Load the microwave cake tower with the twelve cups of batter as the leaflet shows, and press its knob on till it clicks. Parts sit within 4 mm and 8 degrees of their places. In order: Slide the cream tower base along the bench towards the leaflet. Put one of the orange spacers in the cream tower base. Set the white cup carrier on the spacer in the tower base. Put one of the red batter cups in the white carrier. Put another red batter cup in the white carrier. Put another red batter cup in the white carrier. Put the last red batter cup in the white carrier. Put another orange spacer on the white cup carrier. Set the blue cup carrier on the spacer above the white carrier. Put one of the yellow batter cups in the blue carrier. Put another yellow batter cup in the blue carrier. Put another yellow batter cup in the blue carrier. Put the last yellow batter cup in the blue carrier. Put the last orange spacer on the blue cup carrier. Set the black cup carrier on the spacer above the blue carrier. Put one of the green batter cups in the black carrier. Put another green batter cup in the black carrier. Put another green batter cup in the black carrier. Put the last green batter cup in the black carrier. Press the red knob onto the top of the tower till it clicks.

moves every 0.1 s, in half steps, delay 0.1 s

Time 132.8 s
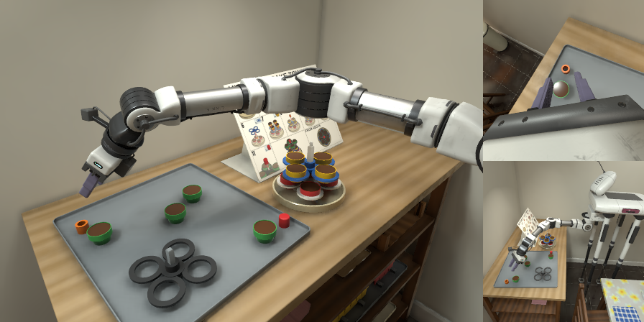C527 R415587394436576510516500599042e538547417

hold
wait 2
R492500503500502500500
R482504503500506500500
R466528506500512500500
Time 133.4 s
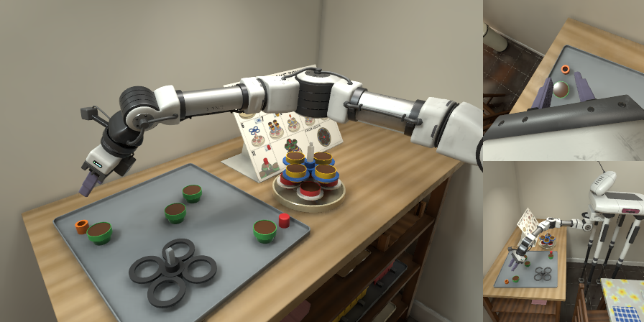C527 R414587394436576511517500599042e537546417

R455554509500518500500
R451572509502520500500
R455570509502518500500
R468554506502512500500
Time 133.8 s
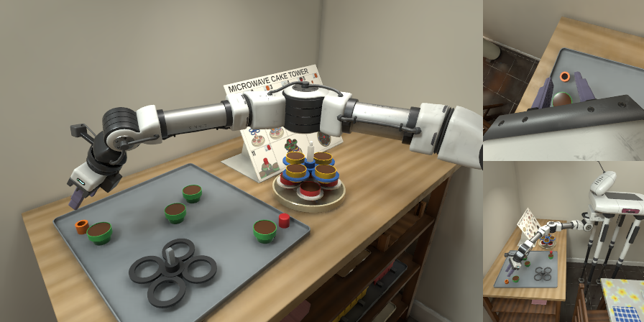C527 R405598396439577518528500596042e530551407

R484534503500506502500
R494516502
R498508502500502500500
R498504500
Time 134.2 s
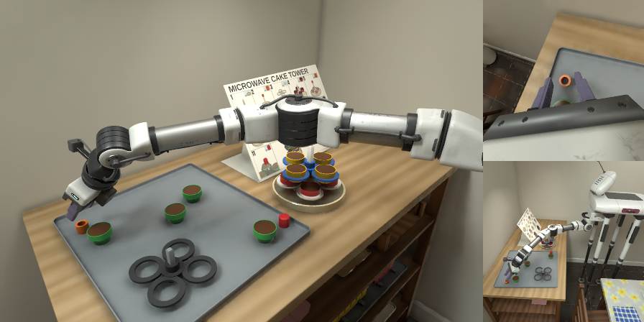C527 R402604397439577521532500595042e527556400

hold
hold
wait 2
R494512502
R490524503
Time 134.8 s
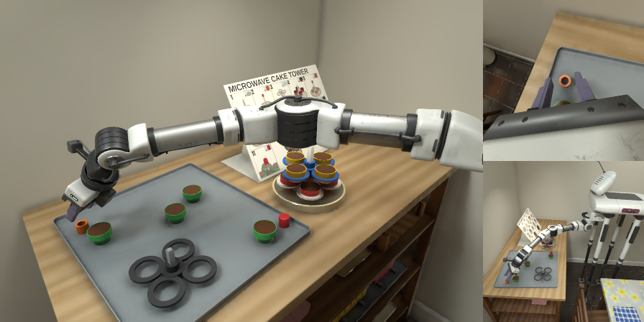C527 R402604397440577521533500594042e526556399

R490538501
R494540500
R498538500
R500530500500500502479
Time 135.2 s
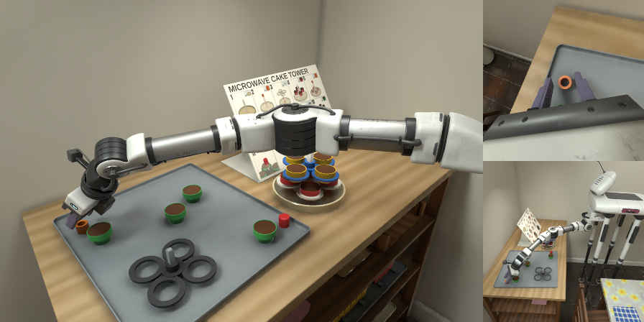C527 R400611397440577521533500594042e525559396

R500520498
hold
hold
R500500500
